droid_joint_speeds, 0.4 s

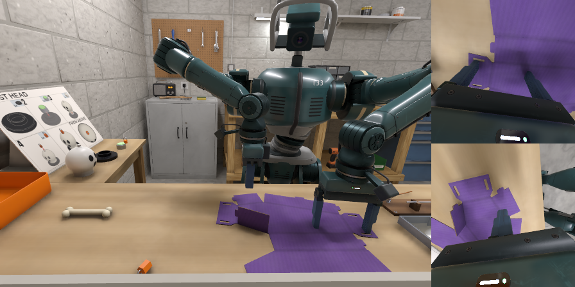R joints 119 36 -125 116 -75 65 -26, 398 -143 56, 1 1 -100, -100 -9 -1, 0. L joints 110 17 -125 91 -70 62 -113, 473 70 14, 1 0 -100, 5 -100 0, 100. Torso joints 338. Base. Camera 938 -144 341, -94 -16 -31, -18 98 2

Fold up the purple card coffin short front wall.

[-0.12, 0.20, -0.03, 0.43, -0.38, -0.05, -0.29, 0.99, 0.00, 0.00, 0.00, 0.00, 0.00, 0.00, 0.00, 0.09, 0.000, 0.000, 0.000, 0.000]
